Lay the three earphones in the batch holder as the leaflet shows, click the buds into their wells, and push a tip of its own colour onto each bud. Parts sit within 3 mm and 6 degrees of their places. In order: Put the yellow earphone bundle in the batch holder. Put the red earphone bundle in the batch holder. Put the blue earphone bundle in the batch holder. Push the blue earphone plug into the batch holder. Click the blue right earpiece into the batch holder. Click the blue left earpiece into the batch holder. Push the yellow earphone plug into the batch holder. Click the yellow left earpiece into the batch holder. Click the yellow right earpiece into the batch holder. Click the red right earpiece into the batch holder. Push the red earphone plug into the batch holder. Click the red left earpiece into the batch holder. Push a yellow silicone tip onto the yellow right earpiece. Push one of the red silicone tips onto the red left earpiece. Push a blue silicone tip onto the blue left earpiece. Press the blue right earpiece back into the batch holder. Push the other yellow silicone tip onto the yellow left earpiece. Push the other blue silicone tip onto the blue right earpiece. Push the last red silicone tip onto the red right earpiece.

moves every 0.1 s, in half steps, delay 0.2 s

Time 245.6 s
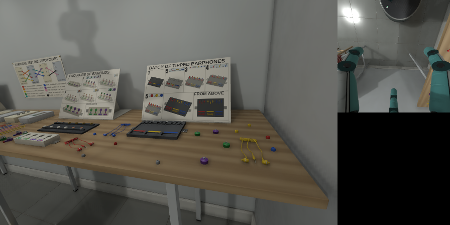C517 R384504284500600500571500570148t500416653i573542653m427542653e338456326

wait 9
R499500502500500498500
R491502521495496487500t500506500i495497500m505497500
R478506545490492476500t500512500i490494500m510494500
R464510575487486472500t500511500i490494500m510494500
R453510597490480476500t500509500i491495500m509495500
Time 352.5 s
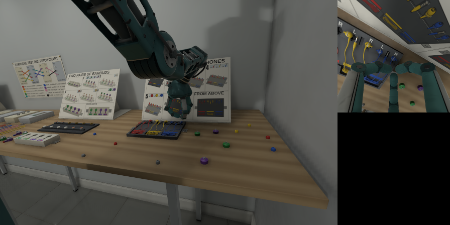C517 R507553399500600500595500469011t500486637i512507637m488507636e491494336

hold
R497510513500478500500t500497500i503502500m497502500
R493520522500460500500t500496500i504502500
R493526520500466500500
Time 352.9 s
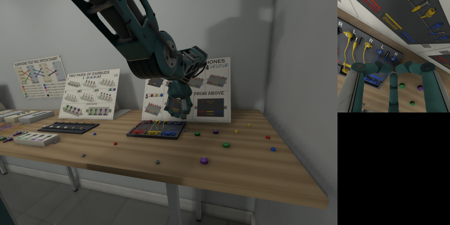C517 R507554399500600500595500470011t500486637i512507637m488507636e491494336

R496530509500482500500
R498526500
R500518498
R502510500
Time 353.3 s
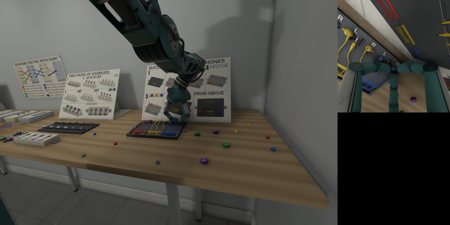C517 R506560403500600500600500490019t500482637i515509637m485509637e493485345

hold
R502504500
hold
R500504498
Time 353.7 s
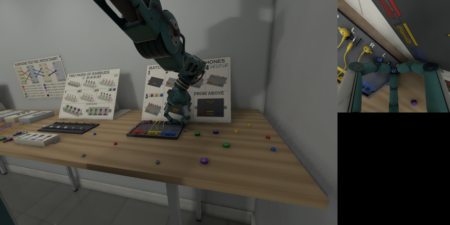C517 R506561403500600500600500490018t500483636i515509637m485509637e494483346

Rt500499501
hold
Rt500502501i497499500m502499500
Rt500504501i496497500m504498500
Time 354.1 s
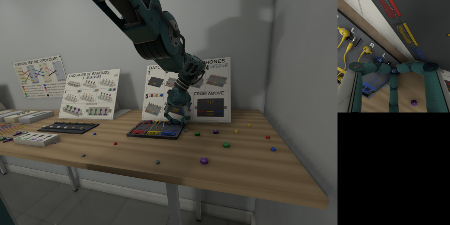C517 R506561403500600501600500490018t500483636i515509637m485509636e494484345

Rt500504501m504498500
Rt500504501i496497500m504498500
Rt500504500i496498500m504498500
Rt500499500i499500500m504498500
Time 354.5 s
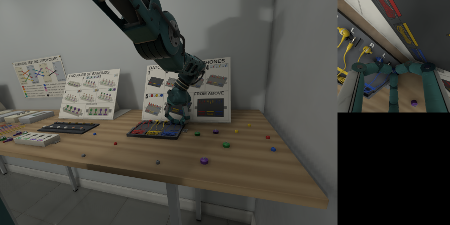C517 R506561403500600500600500490010t500487636i512507636m489507636e494484345

Rt500501498i498499498m502499498
Rt500502498i496498497m503498497
hold
hold
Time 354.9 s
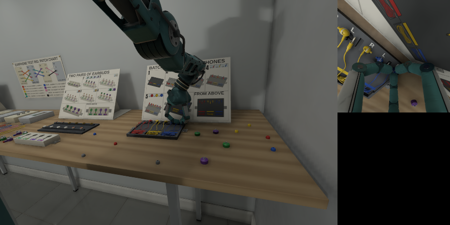C517 R506561403500600500600500490008t500487636i511506636m490506636e494484345

Ri497498498
R500500500500502500500
R500494500500508500500
R501486498500514500500
